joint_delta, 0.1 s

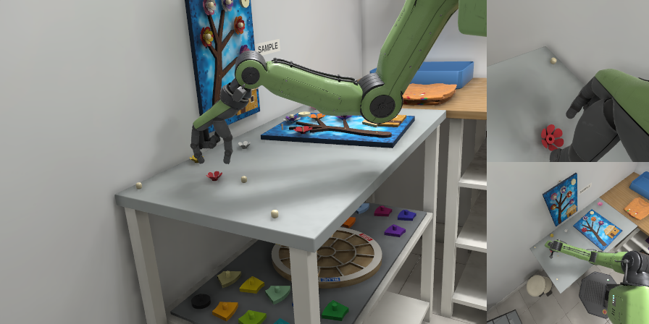R joints 19 13 95 -79 20, 580 -267 54, 0 0 -100, 94 -35 0, 30, tips 15 15 125, 15 78 126, 6 43 74, -10 40 67. Torso joints 720. Base. Camera 519 751 379, -1 -95 -32, -99 4 -10

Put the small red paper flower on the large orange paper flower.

R497499488516497500t500499500i500500499m500500500r500500500 B500500500
